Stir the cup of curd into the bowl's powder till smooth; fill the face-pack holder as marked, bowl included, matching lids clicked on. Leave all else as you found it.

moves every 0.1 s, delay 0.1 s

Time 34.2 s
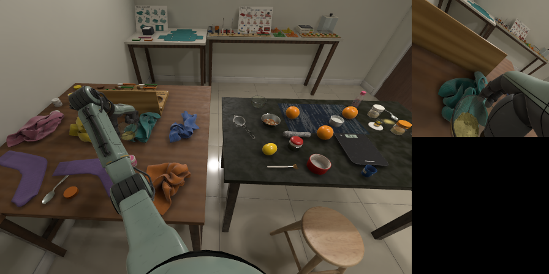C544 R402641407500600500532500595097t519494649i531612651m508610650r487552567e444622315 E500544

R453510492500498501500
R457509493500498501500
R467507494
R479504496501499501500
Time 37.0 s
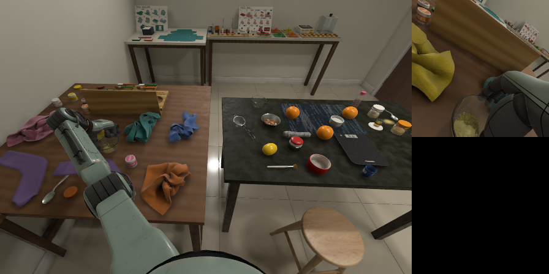C544 R378658403499600500529500596103t520492649i531615651m508613650r487552567e432615311 E500544

R500500500t500498500i500503500m500505500r500498505
Ri500503500m500507500r500496508
Ri500504499r500497508
Rt500501500r500499506
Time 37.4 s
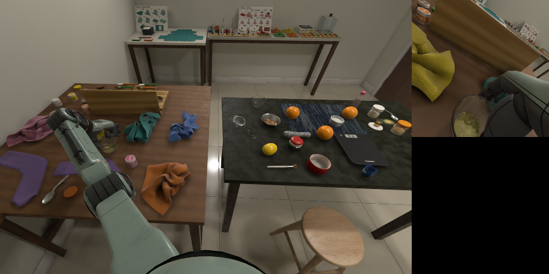C544 R378658403499600500529500596112t519489648i531620651m508619650r487550572e432615311 E500544

Rr500500505
Rr500500503
hold
hold
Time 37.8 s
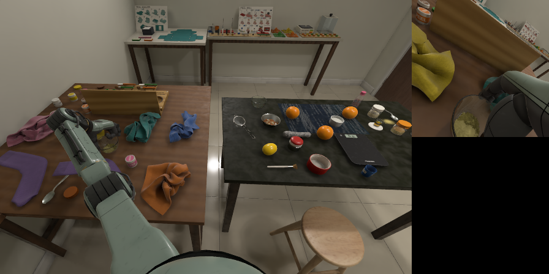C544 R378658403499600500529500596112t519490648i531619651m508622650r487548579e432615311 E500544

R500494500
R500487500
R500481500
R501479499
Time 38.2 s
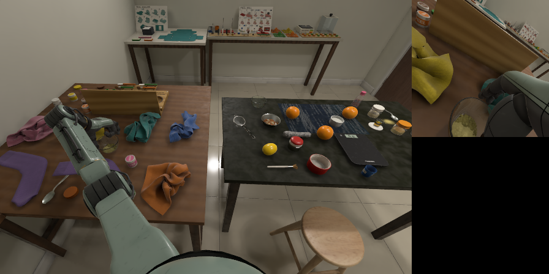C544 R378654403499600500529500596112t519490648i531619651m508622650r487548579e432614311 E500544

R500482500
R500488500
R500494500r500500501
hold
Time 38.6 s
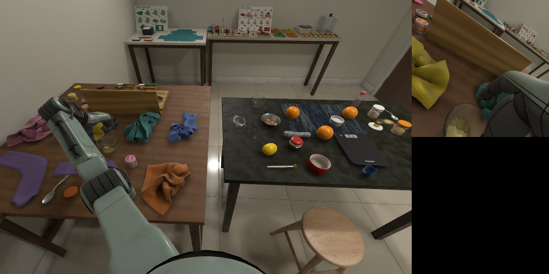C544 R378648403499600500529500596112t519490648i531619651m508622650r487548579e431612312 E500544

hold
hold
R510500502501501500500t500506501i500501499m500498500
R522499505501503501500t500510501i500498499m500494500
R535499509501505503500t500512501i500495499m500491500
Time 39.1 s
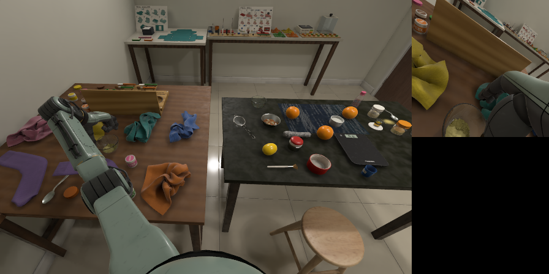C544 R380647404499600501529499596110t520491648i530618651m508622650r487548580e432613312 E500544

R545499512502507504500t500511500i500496498m500490500
R550499513502508504500t500510500m500489500
R551498513502508504500t500509500i501496499m500489500
R552498512502508503500t500510500i501494500m500489500
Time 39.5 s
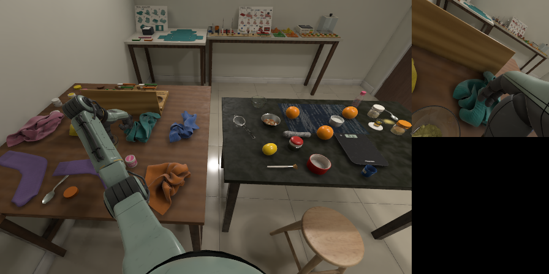C544 R398647409494600504539499592086t520506649i530611650m508610650r487548580e442623313 E500544

R553499512502508503500t500509500i500491500m500489500
R552499512502508504500t500507500i500490500m500495500
R553499511502508504500t500501500i500489500m500495500
R553499511502509503500t500501500i500496500
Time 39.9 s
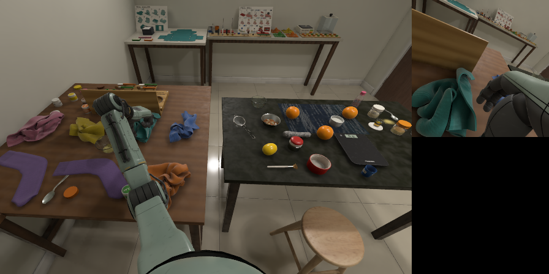C544 R421646414488599509550498587064t520516649i531602650m508597650r487548580e454631315 E500544

R552499510502509503500t500501500i500496500
R552499509503508503500t500501499m500498499r500500499
R552499509503508503500t500507499i500495500m500495499r500500497
R553500509503508503500t500501500i500498500m500500499r500500499
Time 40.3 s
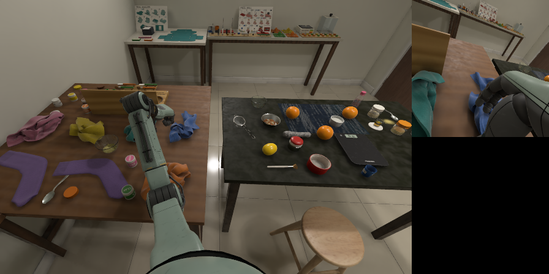C544 R445645419484598514561498580058t520518649i531595650m508594650r487548580e466637316 E500544

R553500508503508503500m500501500r500500501
R553500507503508503500
R553499507504509503500
R553500506504509503500
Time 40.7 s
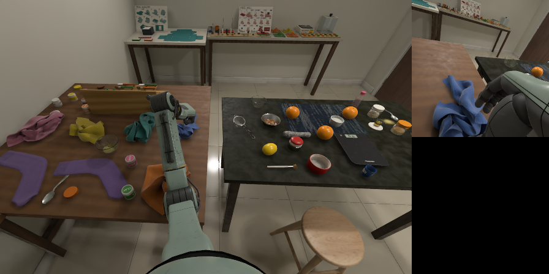C544 R469645423481596521570498571055t520519649i531593650m508593650r487548579e478640317 E500544

R552501505503508503500
R552500504504508503500
R553500503504509502500
R553500501504509502500
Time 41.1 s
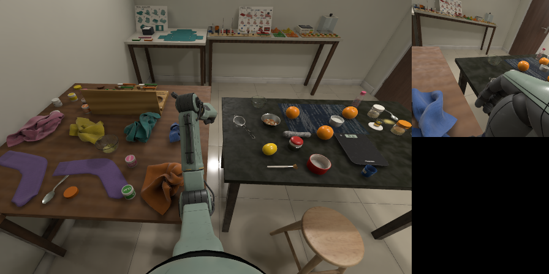C544 R492645425479593529579498562055t520519649i531593650m508593650r487548580e489642316 E500544

R553500499504509502500
R553501497504509502500
R552500496504508502500
R552500494505508502500
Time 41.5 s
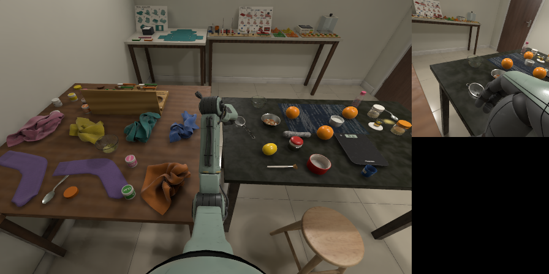C544 R516645425480591537587498550055t520519649i531593650m508593650r487548580e499644315 E500544

R552501492505509502500
R552501490504509502500
R552500489504509501500
R551500488505509501500
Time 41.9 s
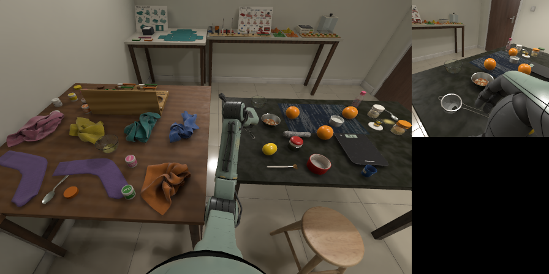C544 R540645422482587546592499538055t520519649i531593650m508593650r487548580e509646311 E500544

R550500486505508501500
R550501484505508501500
R550501482505509501500
R549501481504509501500
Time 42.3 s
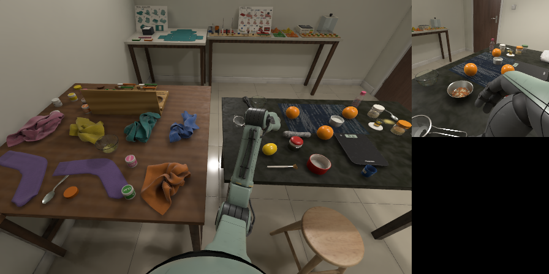C544 R563645416487583554596498526055t520519649i531593650m508593650r487548580e518648307 E500544

R548501480504508501500
R548502479505508500500
R548502479505509500500
R547503478504509500500
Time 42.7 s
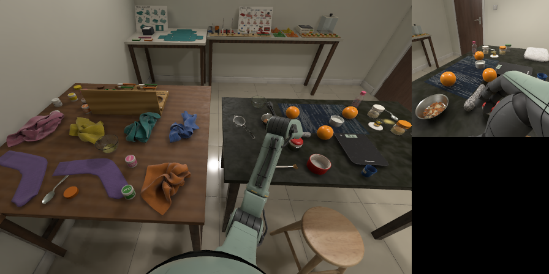C544 R585646408493579561599498514055t520519649i531593650m508593650r487548580e525650301 E500544

R547504478504508500500
R547505477505508500500
R546505476505508500500
R546506476504508500500
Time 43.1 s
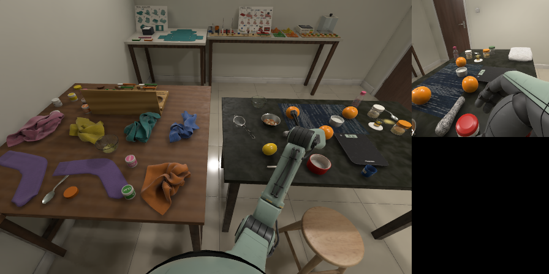C544 R607647398500574567600499501055t520519649i531593650m508593650r487548580e533651296 E500544

R546507476504508499500
R545507475505508499500
R545508474504508499500
R544508474504508499500
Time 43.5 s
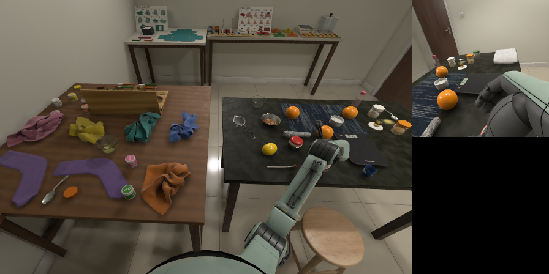C544 R628650387509569571599499489055t520519649i531593650m508593650r487548580e539651290 E500544

R544508474504508499500
R544509473504508499500
R543510473504508499500
R543511473504508499500
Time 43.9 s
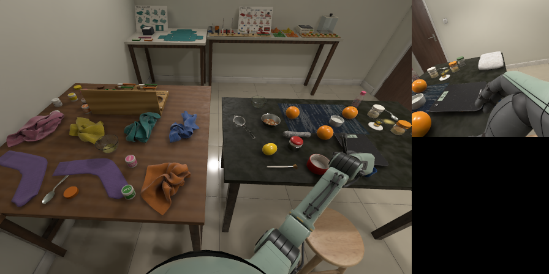C544 R648654375518565574597499478055t520519649i531593650m508593650r487548580e546649286 E500544

R543511473504508499500
R540510474504507499500
R536509477504506499500
R528506483503505499500
